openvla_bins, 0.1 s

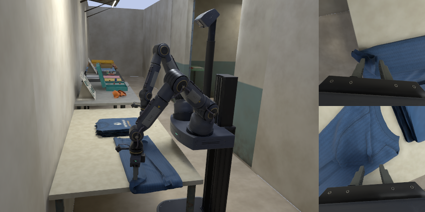R -99 144 1723, -4 97 25, 21 -24 95, 40. L -118 347 1268, -3 97 26, 1 -26 97, 37. Base. Camera 706, 4 -97 -26

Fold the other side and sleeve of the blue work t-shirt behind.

128 128 128 128 128 128 93 128 129 129 128 128 128 86 128 128 128
